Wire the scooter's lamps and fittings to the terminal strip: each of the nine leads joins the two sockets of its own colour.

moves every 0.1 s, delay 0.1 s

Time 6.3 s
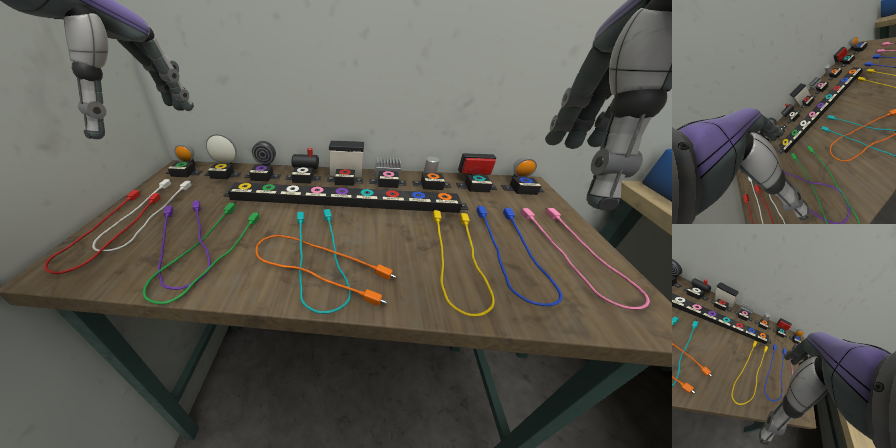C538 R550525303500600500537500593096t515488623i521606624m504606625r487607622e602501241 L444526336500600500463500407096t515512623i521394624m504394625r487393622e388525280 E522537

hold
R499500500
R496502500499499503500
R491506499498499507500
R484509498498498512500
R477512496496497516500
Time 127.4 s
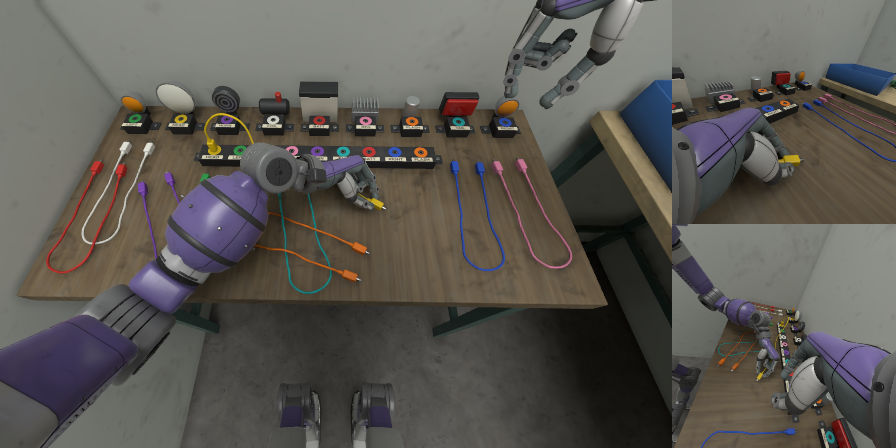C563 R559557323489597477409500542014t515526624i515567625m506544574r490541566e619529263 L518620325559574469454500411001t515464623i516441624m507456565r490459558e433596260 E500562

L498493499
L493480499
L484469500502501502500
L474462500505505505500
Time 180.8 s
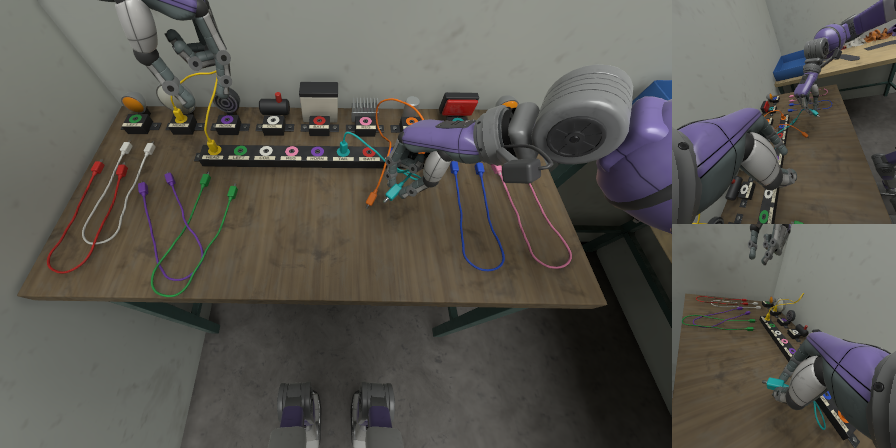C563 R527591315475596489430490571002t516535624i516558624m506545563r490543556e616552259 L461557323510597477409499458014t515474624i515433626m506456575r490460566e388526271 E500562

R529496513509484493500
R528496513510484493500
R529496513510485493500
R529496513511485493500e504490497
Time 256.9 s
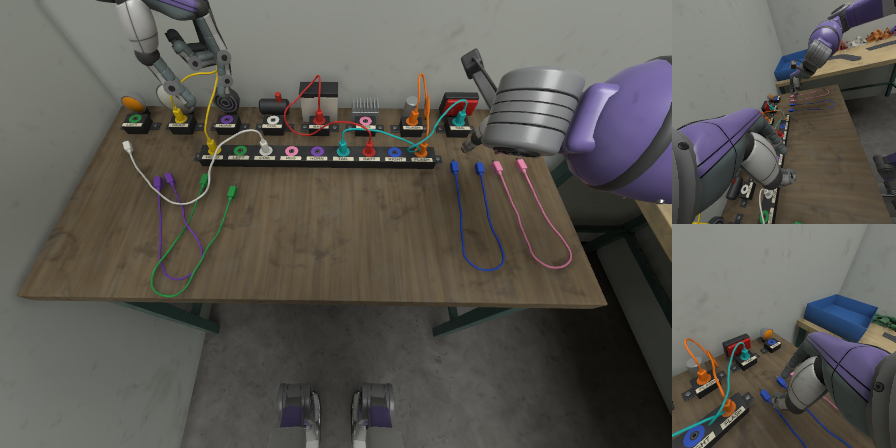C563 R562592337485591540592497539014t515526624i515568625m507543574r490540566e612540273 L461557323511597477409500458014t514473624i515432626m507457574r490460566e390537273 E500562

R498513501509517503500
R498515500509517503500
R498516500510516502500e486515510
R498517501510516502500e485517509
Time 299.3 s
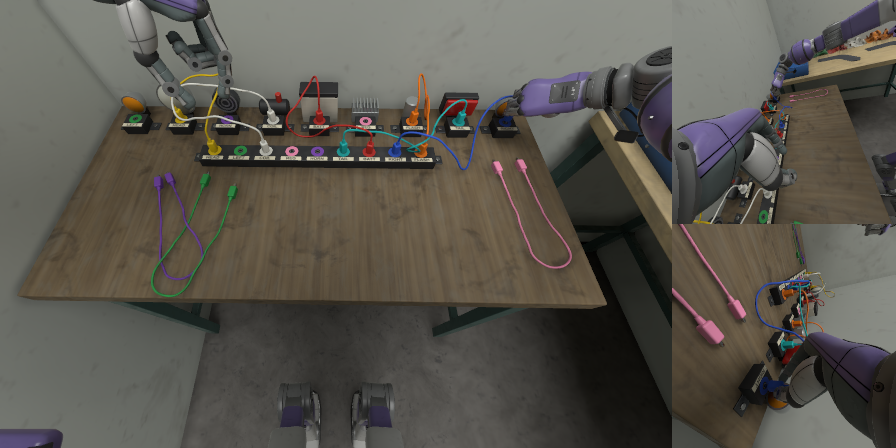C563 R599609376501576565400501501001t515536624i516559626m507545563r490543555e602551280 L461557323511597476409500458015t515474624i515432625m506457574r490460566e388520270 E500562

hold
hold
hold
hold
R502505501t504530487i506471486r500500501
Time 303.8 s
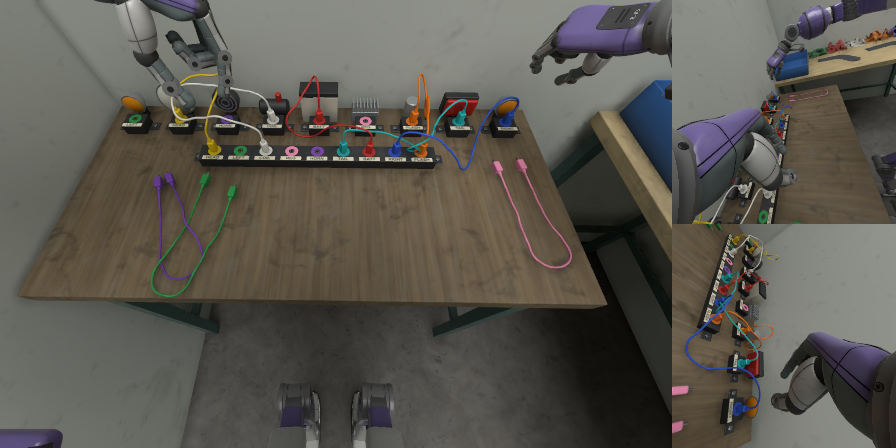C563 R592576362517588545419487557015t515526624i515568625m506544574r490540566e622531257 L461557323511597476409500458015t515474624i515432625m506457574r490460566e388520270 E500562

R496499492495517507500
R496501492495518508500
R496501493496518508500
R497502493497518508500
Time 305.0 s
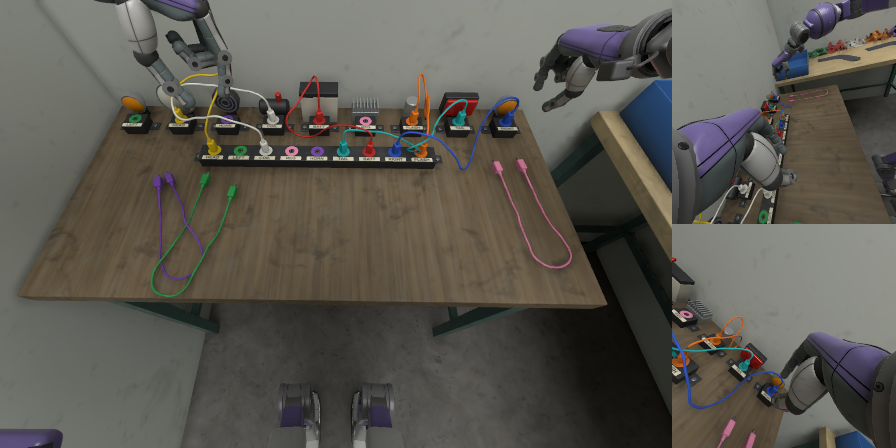C563 R588579351507598519490482598015t515526624i515568625m506544574r490540566e623531253 L461557323511597476409500458015t515474624i515432625m506457574r490460566e388520270 E500562

R499507493499517509500
R499506494500517509500
R499507494501517509500
R500508494501517509500
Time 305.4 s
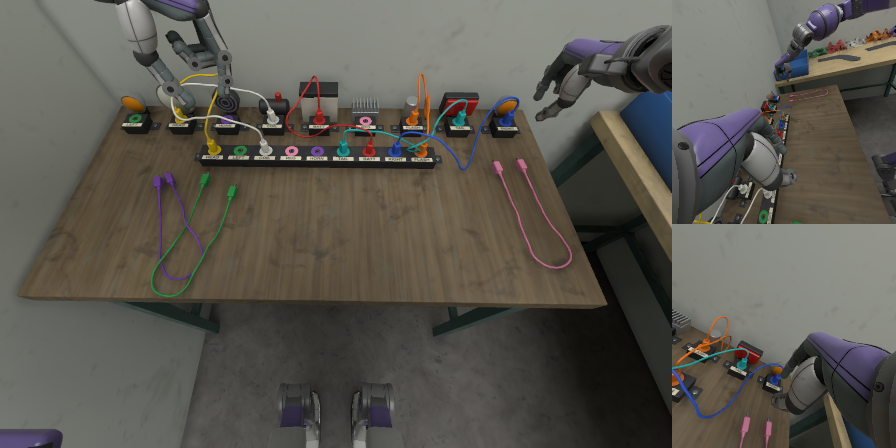C563 R587582349498598518517483597015t515526624i515568625m506544574r490540566e624531252 L461557323511597476409500458015t515474624i515432625m506457574r490460566e388520270 E500562

R500508494501517509500
R500508494502517509500
R499509494503517509500
R500509494503517509500
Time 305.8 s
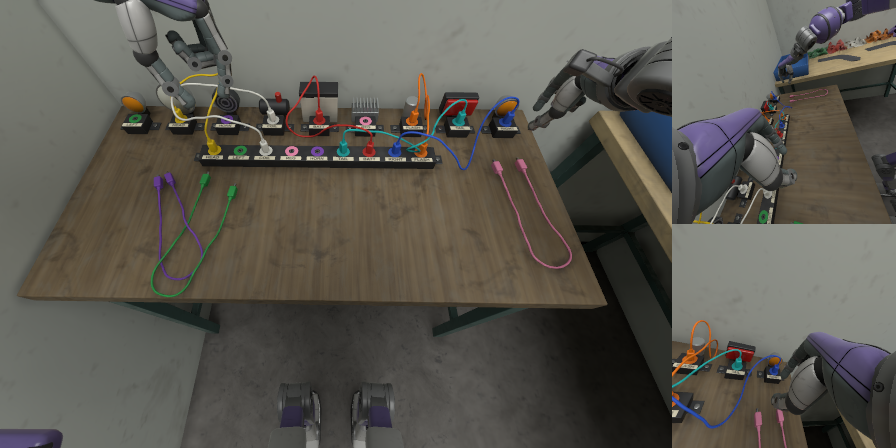C563 R587585346490597521543485589015t515526624i515568625m506544574r490540566e624533252 L461557323511597476409500458015t515474624i515432625m506457574r490460566e388520270 E500562

R499509494504517509500
R500509494504517509500
R500510494504517509500
R500511494505517508500
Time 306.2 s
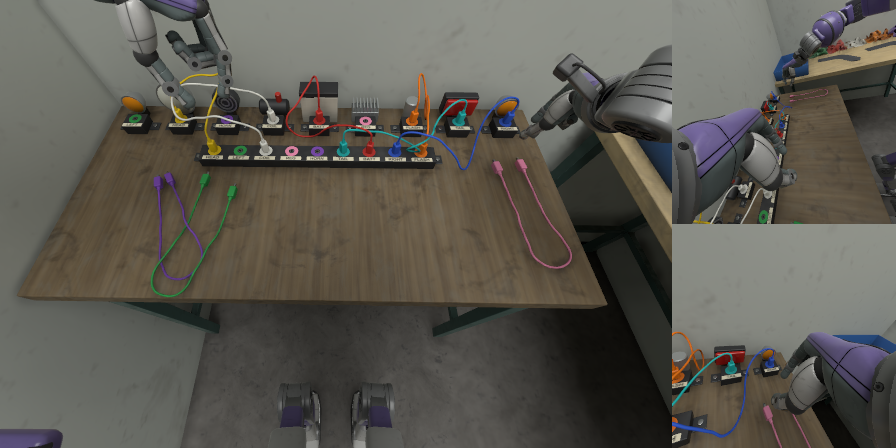C563 R586589344484594530566488574015t515526624i515568625m506544574r490540566e624535251 L461557323511597476409500458015t515474624i515432625m506457574r490460566e388520270 E500562

R499511494506517508500
R499511494506516508500
R500512494506516507500e498504505
R500513494507517507500
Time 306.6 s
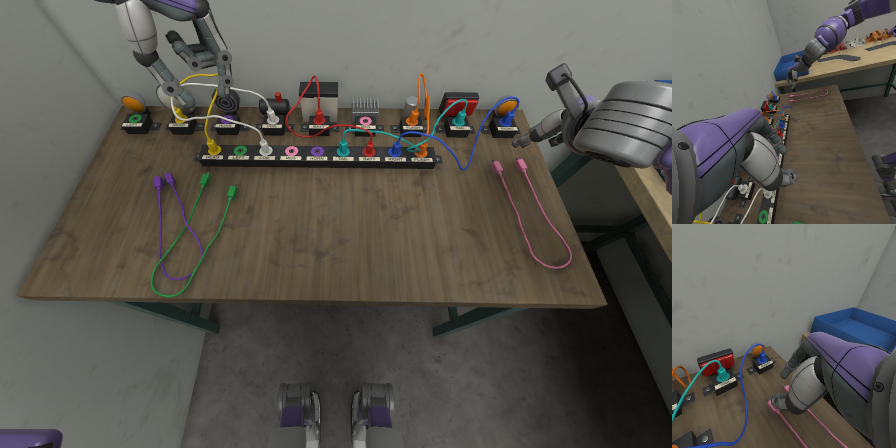C563 R586593342481589542584492554015t515526624i515568625m506544574r490540566e623538252 L461557323511597476409500458015t515474624i515432625m506457574r490460566e388520270 E500562

R499513495508517507500
R499515495507517506500
R499515495507517506500
R499518495508516505500
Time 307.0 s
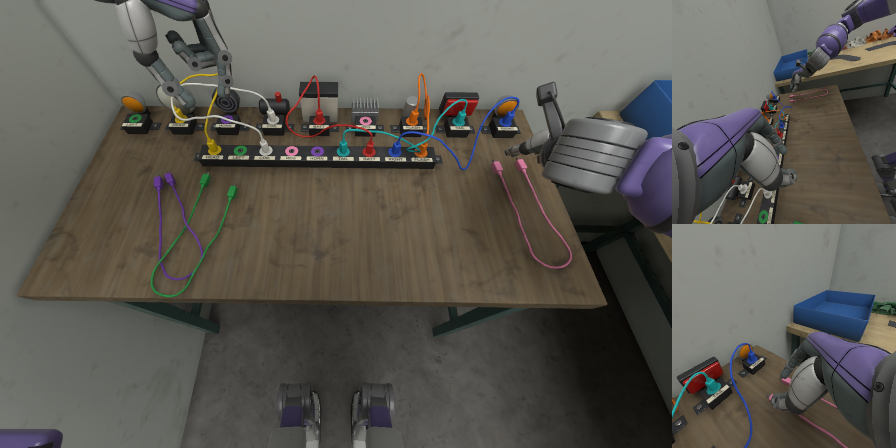C563 R586599340485582556595496531015t515526624i515568625m506544574r490540566e621541255 L461557323511597476409500458015t515474624i515432625m506457574r490460566e388520270 E500562

R499523496508515504500
R499528498505509503500
R500529500501503501500
R500519500
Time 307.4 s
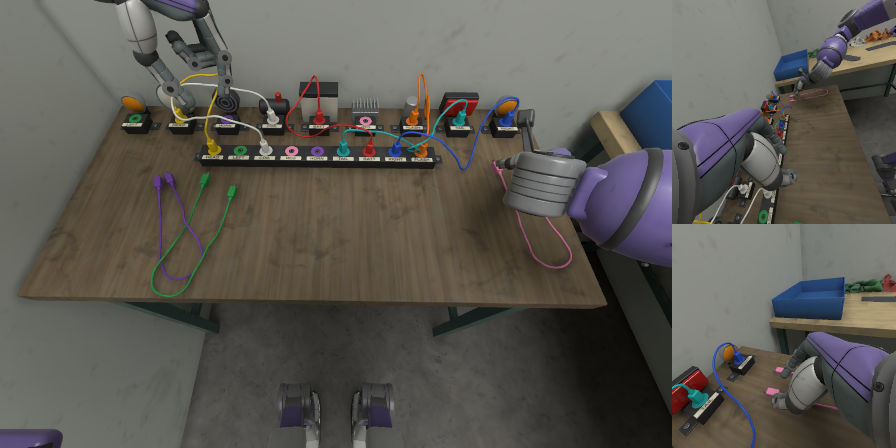C563 R586608339492575566599500512015t515526624i515568625m506544574r490540566e618548259 L461557323511597476409500458015t515474624i515432625m506457574r490460566e388520270 E500562

hold
R500501499500500500500
hold
R500500500
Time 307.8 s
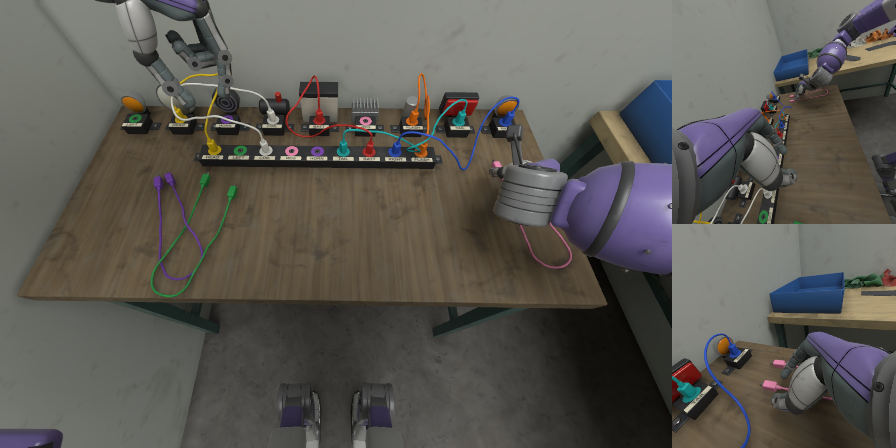C563 R586613339492575566599500511015t515526624i515568625m506544574r490540566e617551260 L461557323511597476409500458015t515474624i515432625m506457574r490460566e388520270 E500562

hold
hold
R503503505
R506507510
R507510512500499500500
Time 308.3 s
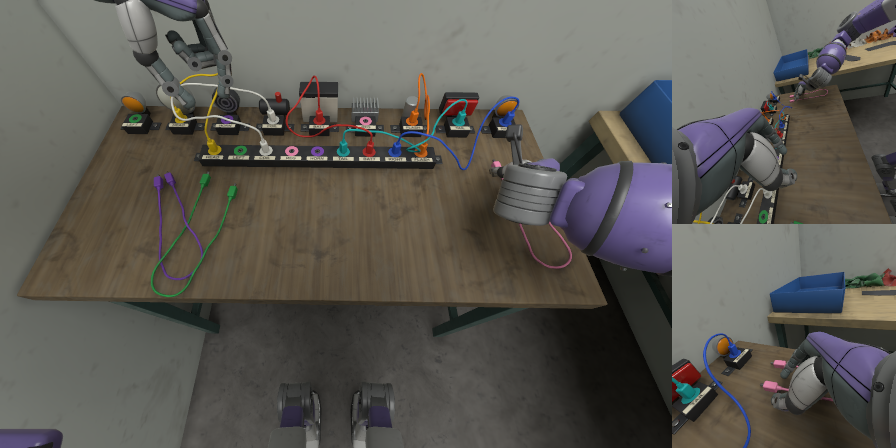C563 R587614340492575566599500511015t515526624i515568625m506544574r490540566e617551260 L461557323511597476409500458015t515474624i515432625m506457574r490460566e388520270 E500562

R506511511t500503500i499498500
R504510507t500504499i500497499e496508501
R501509504t501510498i501491498m500500498r500501498e496510499
R500506502t500501500i500499500m500499500r500501500
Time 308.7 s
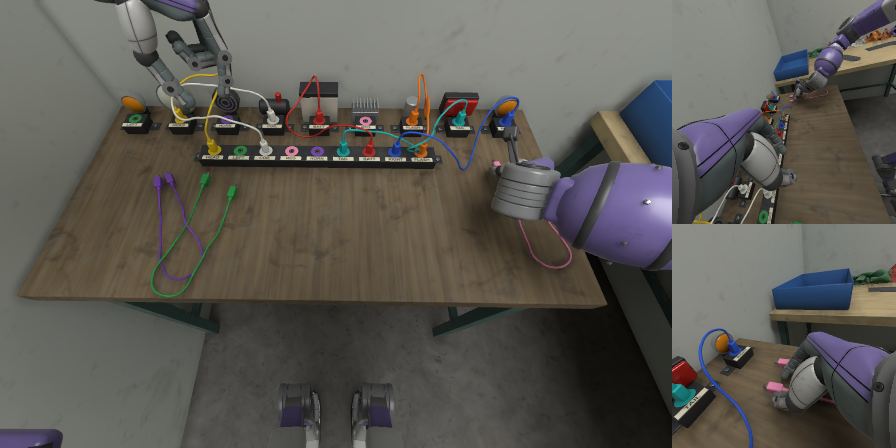C563 R589618344492575566599500512010t515529624i515565625m506544574r490540566e615553261 L461557323511597476409500458015t515474624i515432625m506457574r490460566e388520270 E500562

Rt501506499i501494499m500500499r500500499
Rt499496501i499503501m500500501r500500501
Rt500502500i500498500m500501500
Rt501508498i501492498m500500497r500500498
Rt502517494i503483494r500500497
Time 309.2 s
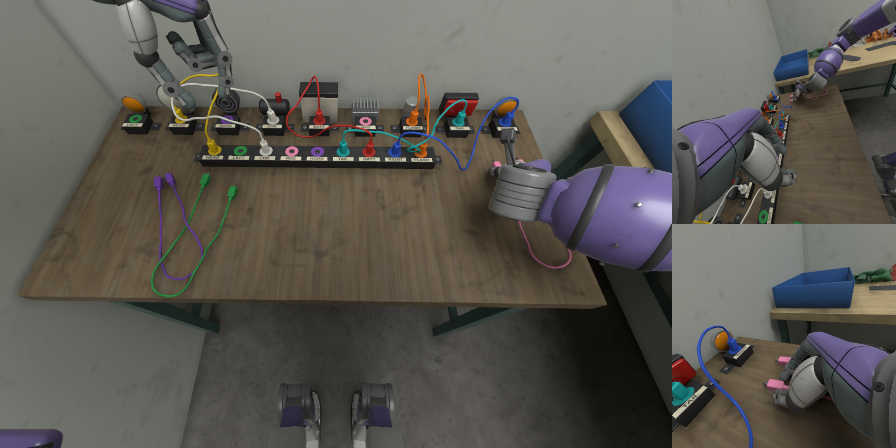C563 R589620344492575566599500512007t515532624i516563625m506544574r490541565e615555261 L461558323511597476409500458015t515474624i515432625m506457574r490460566e388520270 E500562

Rt501516494i502484494m500500497
Rm500500497r500500497
Rt501515495m500500497
Rm500500497r500500497
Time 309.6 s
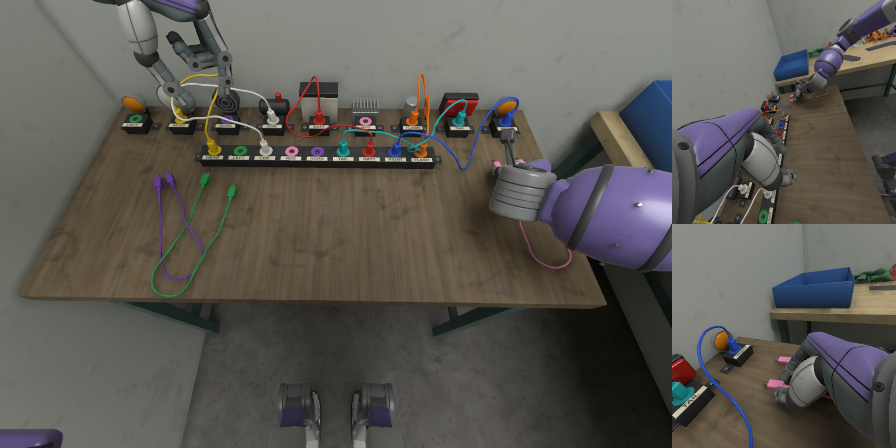C563 R589619344492575566599500512001t515536623i516559624m506544570r490541562e615555261 L461558323511597476409500458015t515474624i515432625m506457574r490460566e388520270 E500562

Rm500500497r500501497
hold
Rm500500497r500501497
hold
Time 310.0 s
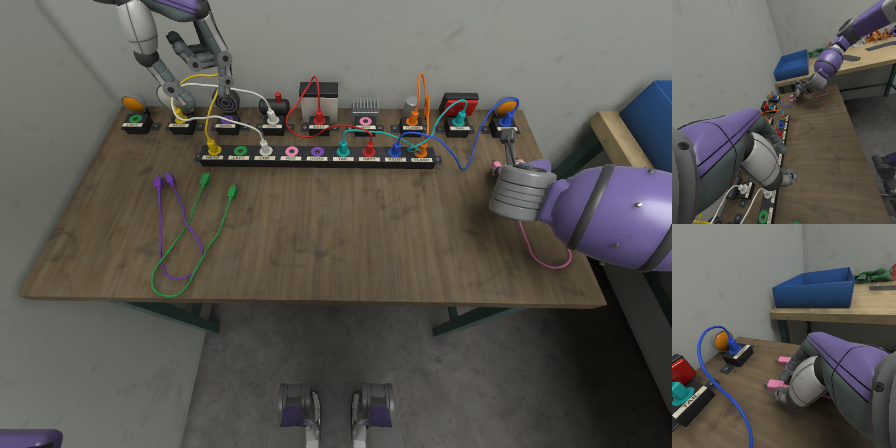C563 R589619344492575566599500512001t515536623i516559624m507544566r490542558e615555261 L461557323511597476409500458015t515474624i515432625m506457574r490460566e388520270 E500562

R500497499
R498486497m500501498r500501499
R496474493500499500500
R492472484499495501500
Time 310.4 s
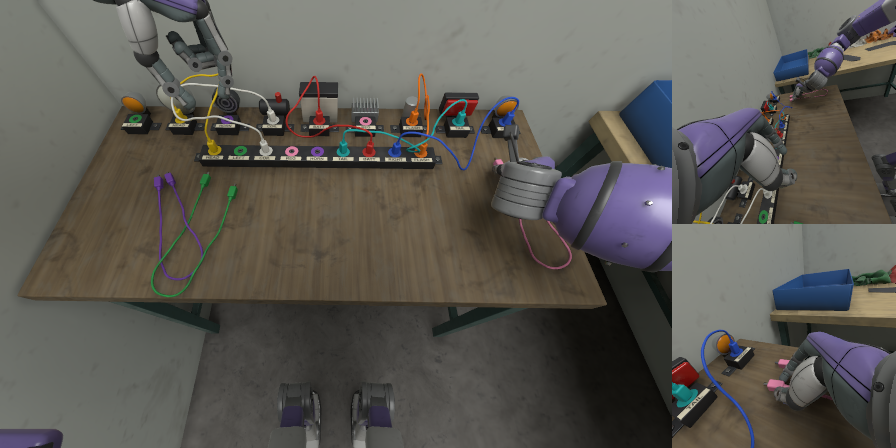C563 R588615343492575566599500512001t515536623i516559624m507545563r490543556e615554260 L461558323511597476409500458015t515474624i515432625m506457574r490460566e388520270 E500562

R488477476497489502500
R487484473496484503500
R487487474496482503500
R489490477496481503500
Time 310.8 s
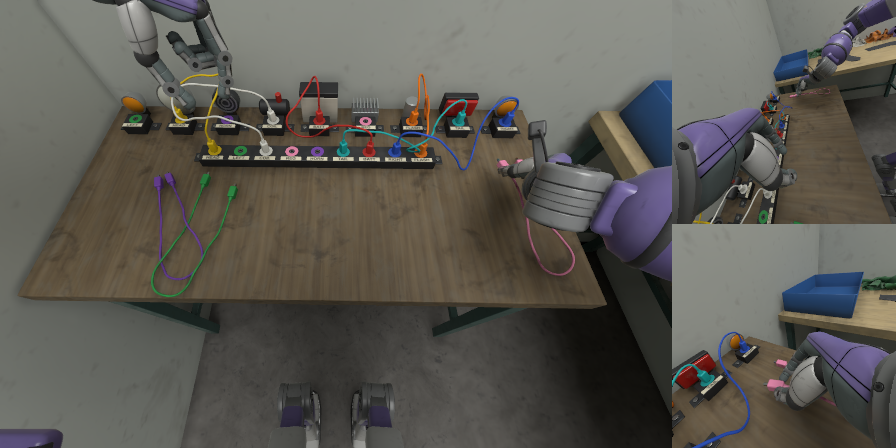C563 R583606333479577560596504529001t515536623i516559624m507545562r490543556e621547252 L461558323511597476409500458015t515474624i515432625m506457574r490460566e388520270 E500562

R489491479495481503500
R490492480495481502500
R490491481495481501500
R490492483494482501500
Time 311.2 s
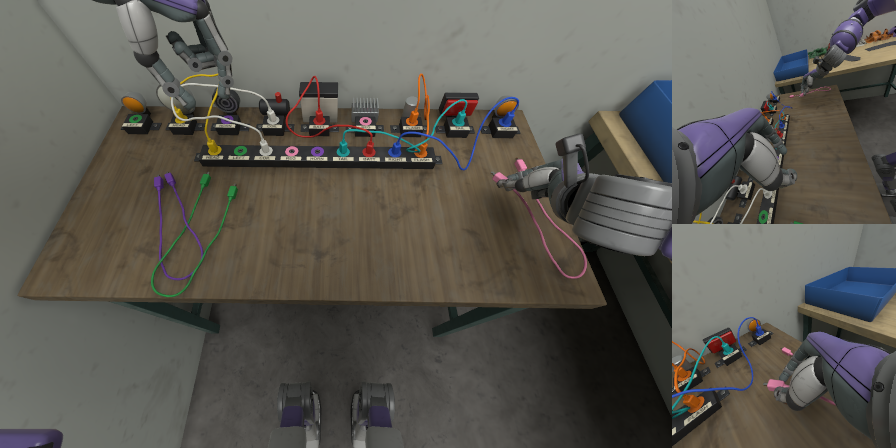C563 R578603324461580546584509554001t515536623i516559624m507545562r490543556e626537241 L461558323511597476409500458015t515474624i515432625m506457574r490460566e388520270 E500562

R488493485494482501500
R486494487495481500500
R484495489495481500500
R483496492495482499500
